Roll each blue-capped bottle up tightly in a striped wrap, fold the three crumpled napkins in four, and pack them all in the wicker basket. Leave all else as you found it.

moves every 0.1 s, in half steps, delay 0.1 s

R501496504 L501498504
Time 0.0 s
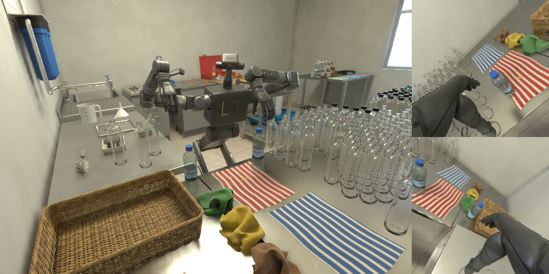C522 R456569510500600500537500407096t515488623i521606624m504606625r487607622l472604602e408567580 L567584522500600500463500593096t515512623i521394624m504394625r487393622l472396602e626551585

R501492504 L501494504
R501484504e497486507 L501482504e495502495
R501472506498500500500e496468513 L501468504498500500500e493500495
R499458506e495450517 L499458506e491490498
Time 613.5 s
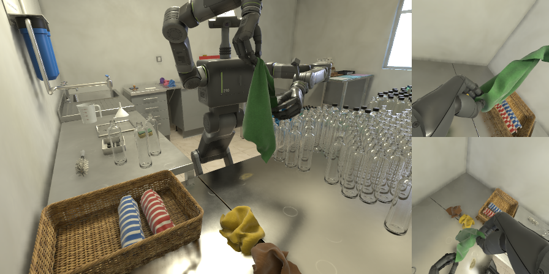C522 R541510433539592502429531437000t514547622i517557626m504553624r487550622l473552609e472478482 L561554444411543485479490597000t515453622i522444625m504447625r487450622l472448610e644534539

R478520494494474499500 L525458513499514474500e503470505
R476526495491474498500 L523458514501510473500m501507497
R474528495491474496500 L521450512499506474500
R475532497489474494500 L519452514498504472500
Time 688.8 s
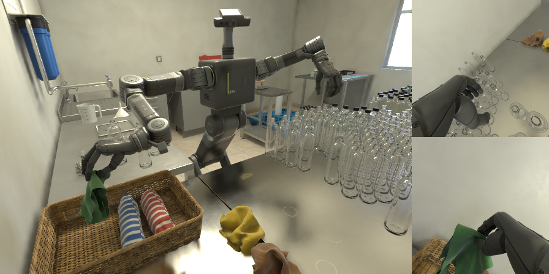C522 R420578376444574464437433460000t517543623i521558626m504557626r487549622l473552610e425534469 L630552494500600500467500594046t515484624i521422625m504422625r487422622l473420610e656508589

hold
hold
hold
hold
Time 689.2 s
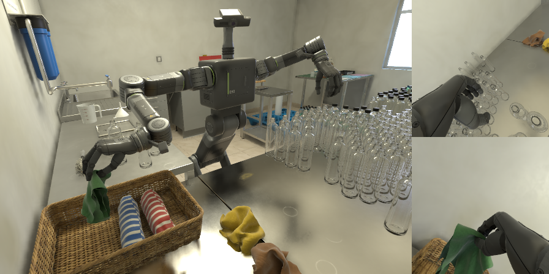C522 R420577376444574464437433460000t517543623i521558626m504557626r487549622l473552610e425534469 L630552494500600500467500594046t515484624i521422625m504422625r487422622l473420610e656508589

R502498502
hold
hold
hold
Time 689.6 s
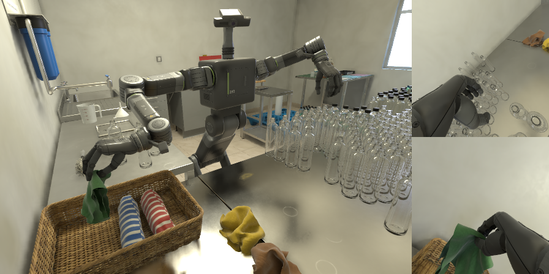C522 R420578376444574464437433460000t517543623i521558626m504557626r487549622l473552610e425534469 L630552494500600500467500594046t515484624i521422625m504422625r487422622l473420610e656508589

hold
hold
hold
hold
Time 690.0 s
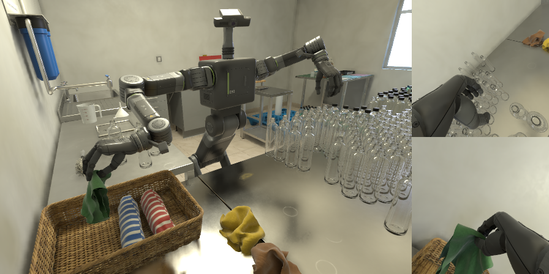C522 R420578376444574464437433460000t517543623i521558626m504557626r487549622l473552610e425534469 L630552494500600500467500594046t515484624i521422625m504422625r487422622l473420610e656508589

hold
hold
hold
hold
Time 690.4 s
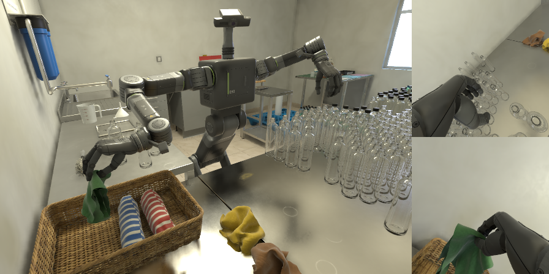C522 R420578376444574464437433460000t517543623i521558626m504557626r487549622l473552610e425534469 L630552494500600500467500594046t515484624i521422625m504422625r487422622l473420610e656508589

R505500505
R508506511
R513514516
R514520520
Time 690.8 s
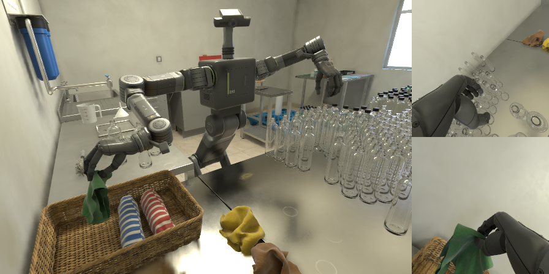C522 R421578377444574464437433460000t517543623i521558626m504557626r487549622l473552610e425535469 L630552494500600500467500594046t515484624i521422625m504422625r487422622l473420610e656508589

R517526521
R517530521
R514532518
R511534514
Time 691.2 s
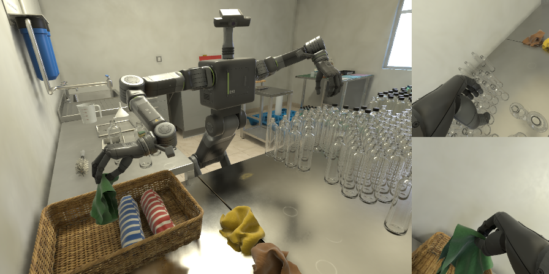C522 R424584381443574464437433460000t517543623i521558626m504557626r487549622l473552610e425535469 L630552494500600500467500594046t515484624i521422625m504422625r487422622l473420610e656508589

R508538511
R504540507502500498500
R498540502
R496538501501500496500
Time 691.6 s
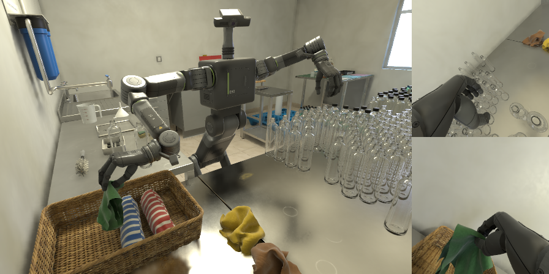C522 R425592383444574464437433460000t517543623i521558626m504557626r487549622l473552610e427535467 L630552494500600500467500594046t515484624i521422625m504422625r487422622l473420610e656508589

R494538499503500495500
R491536496503500495500
R486532493505500495500
R482530489505500493500
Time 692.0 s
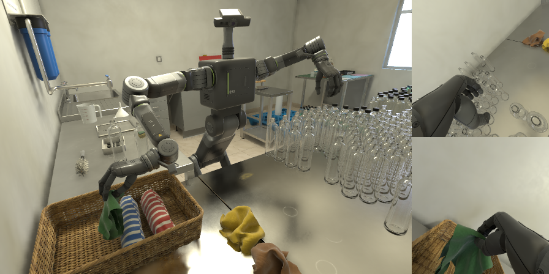C522 R423600382446577465435436459000t517543623i521558626m504557626r487549622l473552610e429536465 L630552494500600500467500594046t515484624i521422625m504422625r487422622l473420610e656508589

R477526486505500493500
R474524483503500493500e504512499
R472520483503500493500e502514500
R470522484505500493500
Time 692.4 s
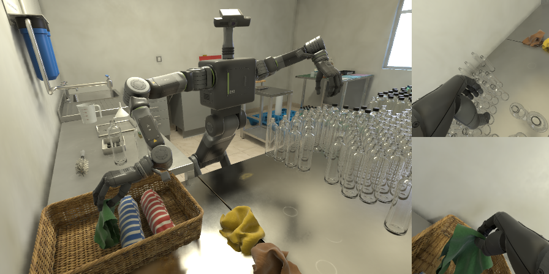C522 R419606379450580468432440457000t517543623i521557626m504557626r487549622l473552610e430538463 L630552494500600500467500594046t515484624i521422625m504422625r487422622l473420610e656508589

R472520483505498493500
R474522483505498493500
R474522485505500493500
R474524485504500491500
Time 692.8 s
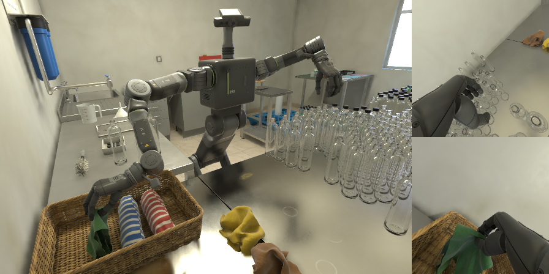C522 R413612376454584470430445455000t517543623i521557626m504557626r487549622l473552610e431540463 L630552494500600500467500594046t515484624i521422625m504422625r487422622l473420610e656508589

R476522484504500491500
R477520486505500493500
R484514489505500493500
R489508494
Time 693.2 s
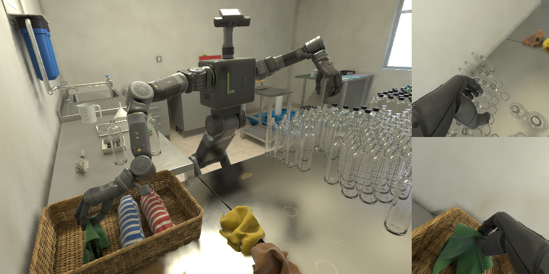C522 R408617372459587473427451453000t517543623i521557626m504557626r487549622l473552610e434541460 L630552494500600500467500594046t515484624i521422625m504422625r487422622l473420610e656508589

R494502499502500498500
hold
hold
hold
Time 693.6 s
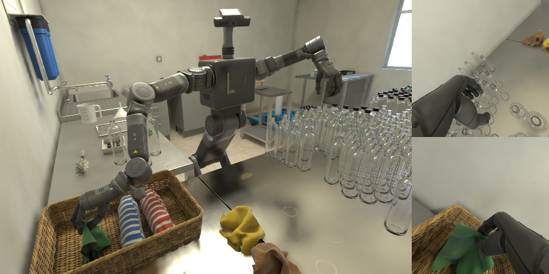C522 R406619371461588475426453452000t517543623i521557626m504557626r487549622l473552610e435542460 L630552494500600500467500594046t515484624i521422625m504422625r487422622l473420610e656508589

hold
hold
hold
hold
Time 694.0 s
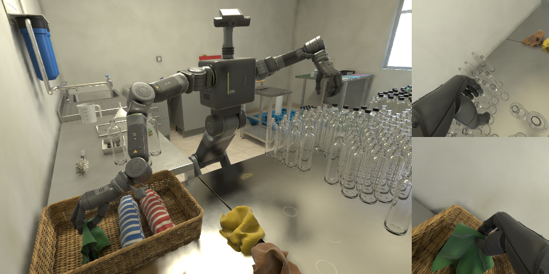C522 R406619372461588475426453452000t517543623i521557626m504557626r487549622l473552610e435542460 L630552494500600500467500594046t515484624i521422625m504422625r487422622l473420610e656508589

hold
R498498498
R493500495
R489504494498500502500
R486504493
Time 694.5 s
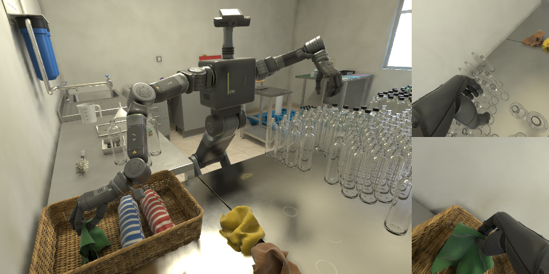C522 R405619371461588475426453452000t517543623i521557626m504557626r487549622l473552610e435542460 L630552494500600500467500594046t515484624i521422625m504422625r487422622l473420610e656508589

R482506489498500502500
R479504488498500502500
R482506489498500502500
R482504491498500502500
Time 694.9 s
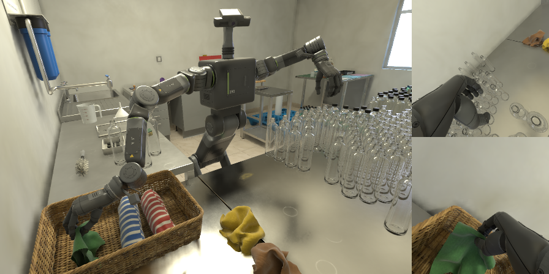C522 R401621368459587474427452453000t517543623i521557626m504557626r487549622l473552610e438545458 L630552494500600500467500594046t515484624i521422625m504422625r487422622l473420610e656508589

R486502493498500502500
R491500496
R496500499
R498498500498500500500
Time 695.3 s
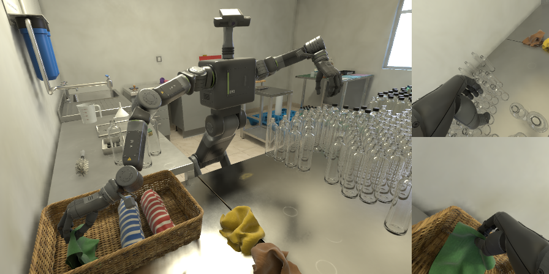C522 R399622367458587473427450453000t517543623i521557626m504557626r487549622l473552610e440547457 L630552494500600500467500594046t515484624i521422625m504422625r487422622l473420610e656508589

hold
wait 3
R500498502 L500500502
R502510502e491524508 L500510502e512548489
R502526502e481554518 L500528502e522600477
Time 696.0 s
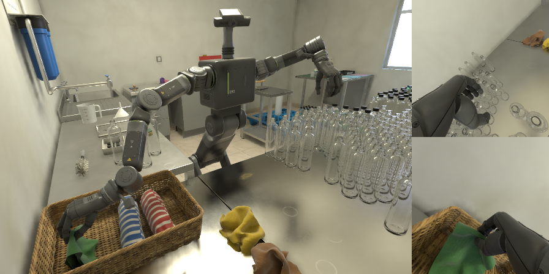C522 R398622367458587473427450453000t517543623i521557626m504557626r487549622l473552610e441548456 L630552494500600500467500594046t515484624i521422625m504422625r487422622l473420610e656508589

R501542504e478580523 L502546502e523632471
R498544502e482582522 L504548501e518628470
R500538500500500500500e486576519 L502542502e512618469
R502524500e485562517 L501528504e508600468
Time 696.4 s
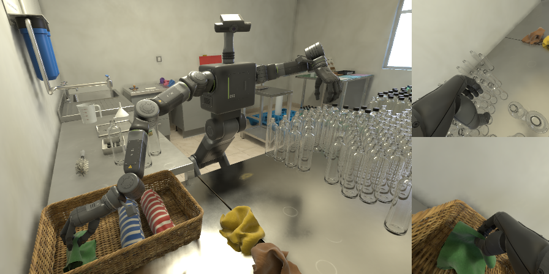C522 R399630367458587473427450453000t517543623i521558626m504557626r487549622l473552610e437561460 L630559494500600500467500594046t515484624i521422625m504422625r487422622l473420610e660530585

Re489540516 Le503568473
R500494502
R500494502
hold
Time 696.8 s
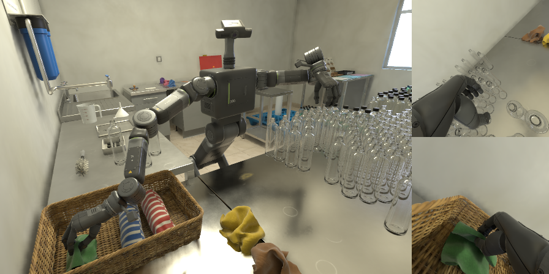C522 R398633367458587473427450453000t517543623i521558626m504557626r487549622l473552610e435569463 L630563494500600500467500594046t515484624i521422625m504422625r487422622l473420610e661544580

hold
hold
hold
hold
Re504488491
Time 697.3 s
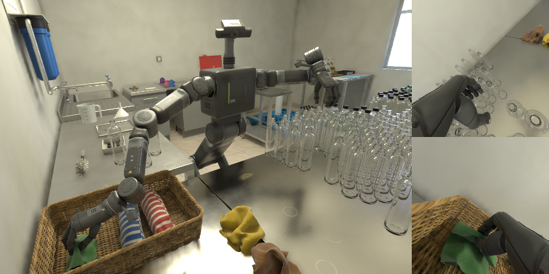C522 R398633367458587473427450453000t517543623i521558626m504557626r487549622l473552610e435569463 L630563494500600500467500594046t515484624i521422625m504422625r487422622l473420610e661544580

hold
Re506480489
hold
Re506482489
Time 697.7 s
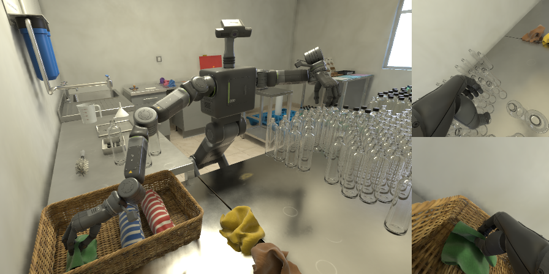C522 R399633367458587473427450453000t517543623i521558626m504557626r487549622l473552610e436567462 L630563494500600500467500594046t515484624i521422625m504422625r487422622l473420610e661544580

hold
Re507482486
hold
Re508484488
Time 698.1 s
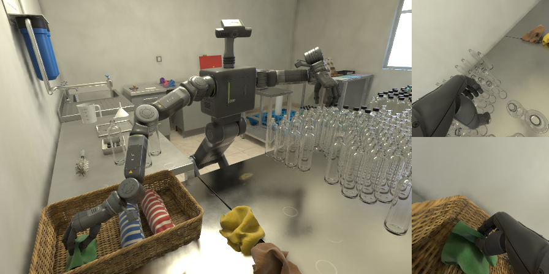C522 R399633367458587473427450453000t517543623i521558626m504557626r487549622l473552610e437564460 L630563494500600500467500594046t515484624i521422625m504422625r487422622l473420610e661544580

Re508486490
hold
hold
Re505494495
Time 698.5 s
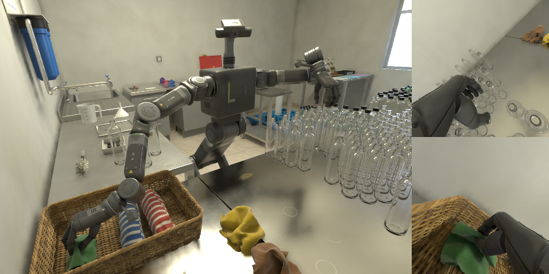C522 R398633367458587473427450453000t517543623i521558626m504557626r487549622l473552610e438561458 L630563494500600500467500594046t515484624i521422625m504422625r487422622l473420610e661544580

hold
hold
hold
hold
R502490502
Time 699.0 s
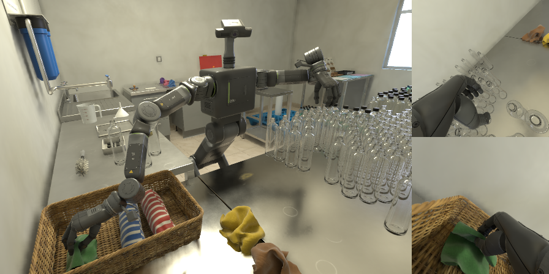C522 R398633367458587473427450453000t517543623i521558626m504557626r487549622l473552610e439560458 L630563494500600500467500594046t515484624i521422625m504422625r487422622l473420610e661544580

R505482503
R505474505498500502500
R507468507
R512462508496500503500
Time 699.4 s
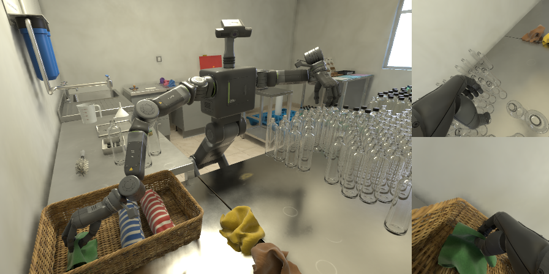C522 R399630367457586473427449453000t517543623i521558626m504557626r487549622l473552610e437559458 L630563494500600500467500594046t515484624i521422625m504422625r487422622l473420610e661544580

R512458510
R514458509
R516460511498500502500
R518460511496500503500
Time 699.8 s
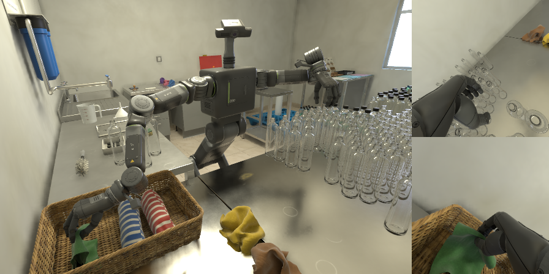C522 R402622369457586472428448454000t517543623i521558626m504557626r487549622l473552610e433555461 L630563494500600500467500594046t515484624i521422625m504422625r487422622l473420610e661544580

R521460512497500505500
R519460513497500505500
R521464514497500505500
R522464516497500505500
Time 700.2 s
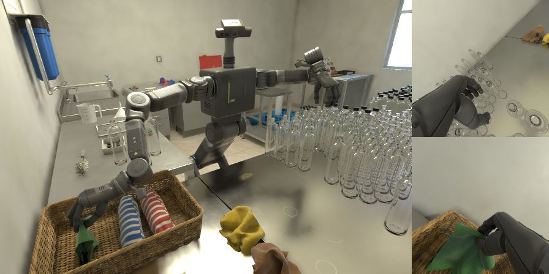C522 R405615371454583470430445455000t517543623i521558626m504557626r487549622l473552610e429552464 L630563494500600500467500594046t515484624i521422625m504422625r487422622l473420610e661544580

R524466516
R524468518499500504500
R528472519497500505500
R531478522
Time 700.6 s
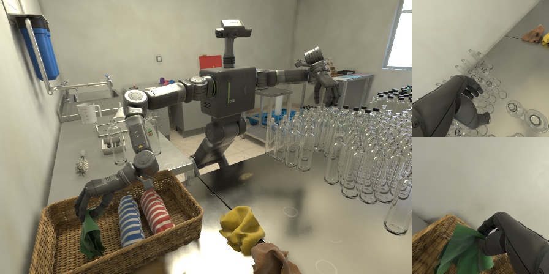C522 R410609374452582469431442456000t517543623i521558626m504557626r487549622l473552610e426550467 L630563494500600500467500594046t515484624i521422625m504422625r487422622l473420610e661544580

R535486523
R537494523
R537500521
R528508517
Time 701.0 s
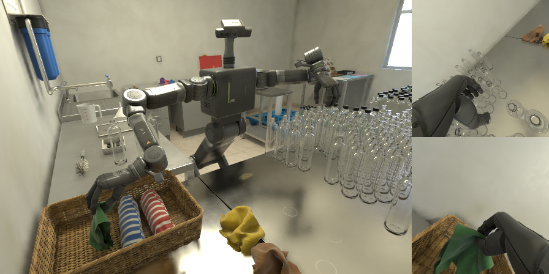C522 R417607378451581468432441456000t517543623i521558626m504557626r487549622l473552610e425549469 L630563494500600500467500594046t515484624i521422625m504422625r487422622l473420610e661544580

R518518511502500498500
R503528504503500495500
R493534497503500495500
R484532491505500493500
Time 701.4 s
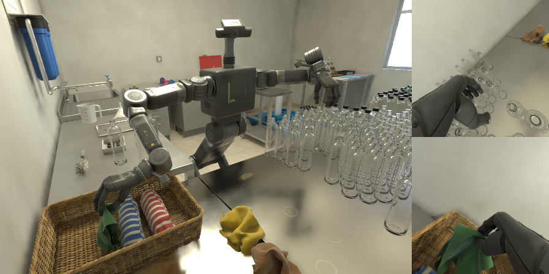C522 R419611380452582469431443456000t517543623i521558626m504557626r487549622l473552610e426550468 L630563494500600500467500594046t515484624i521422625m504422625r487422622l473420610e661544580

R479528486506500491500
R472522483506500491500
R472518483505500493500
R470516482
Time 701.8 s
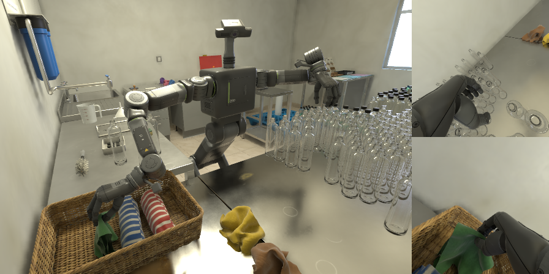C522 R414617377457586472428449454000t517543623i521558626m504557626r487549622l473552610e427551467 L630563494500600500467500594046t515484624i521422625m504422625r487422622l473420610e661544580

R472516481
R472514483
R475510487
R480506490
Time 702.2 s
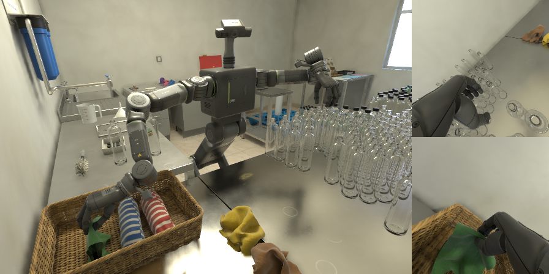C522 R409621373458587473427450453000t517543623i521558626m504557626r487549622l473552610e429552465 L630563494500600500467500594046t515484624i521422625m504422625r487422622l473420610e661544580

R484504493
hold
R498498498
hold
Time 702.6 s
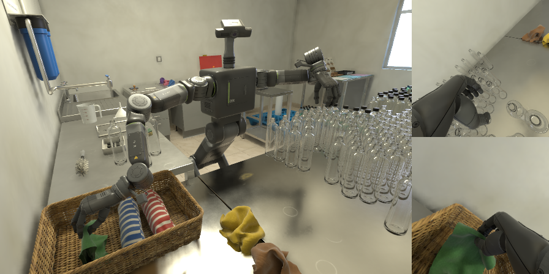C522 R406622371458587473427450453000t517543623i521558626m504557626r487549622l473552610e430553464 L630563494500600500467500594046t515484624i521422625m504422625r487422622l473420610e661544580

hold
hold
hold
hold
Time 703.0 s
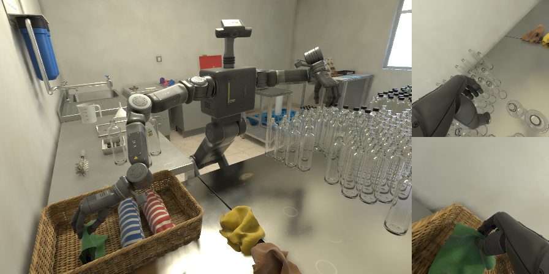C522 R406622371458587473427450453000t517543623i521558626m504557626r487549622l473552610e430553463 L630563494500600500467500594046t515484624i521422625m504422625r487422622l473420610e661544580

hold
R498498500
R495502497
R489504494
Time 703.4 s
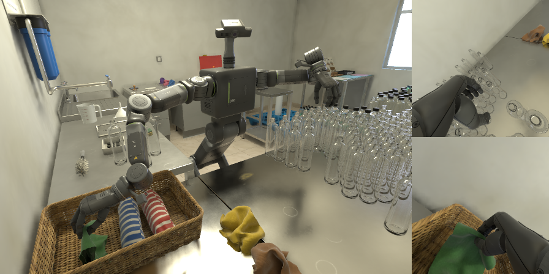C522 R405622371458587473427450453000t517543623i521558626m504557626r487549622l473552610e430554463 L630563494500600500467500594046t515484624i521422625m504422625r487422622l473420610e661544580

R486506493502500498500
R482510491
R482512491502500498500
R482514491502500498500e516506487
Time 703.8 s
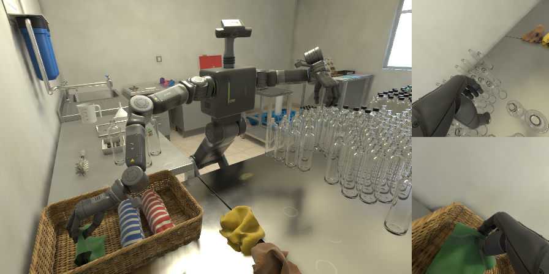C522 R402625369459587473426451453000t517543623i521558626m504557626r487549622l473552610e432555462 L630563494500600500467500594046t515484624i521422625m504422625r487422622l473420610e661544580

R482514491502500498500
R482514491501500496500
R484516493
R484516493502500498500
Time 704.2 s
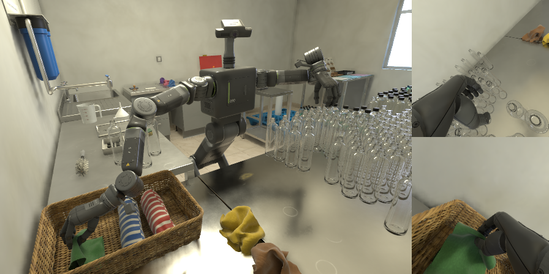C522 R398629367461589475425454452000t517543623i521558626m504557626r487549622l473552610e435557460 L630563494500600500467500594046t515484624i521422625m504422625r487422622l473420610e661544580

R486518493504500497500
R485518495503500495500
R489520496501500496500
R489520498503500495500
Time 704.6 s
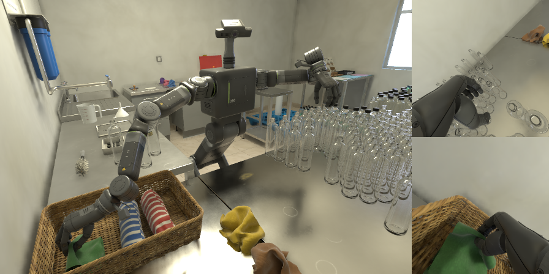C522 R395633365464590476424457451000t517543623i521558626m504557626r487549622l473552610e439560458 L630563494500600500467500594046t515484624i521422625m504422625r487422622l473420610e661544580

R494522499503500495500
R492520502503500495500
R496518501503500495500
R496512501501500496500
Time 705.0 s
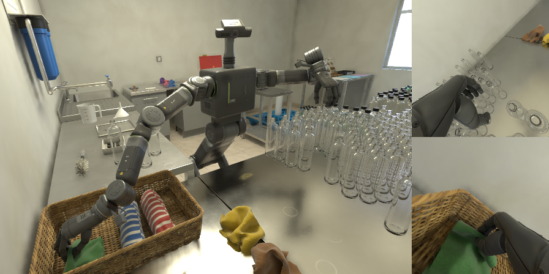C522 R394638365467592478423460450000t517543623i521558626m504557626r487549622l473552610e442565456 L630563494500600500467500594046t515484624i521422625m504422625r487422622l473420610e661544580

R498510502502500498500
hold
hold
hold
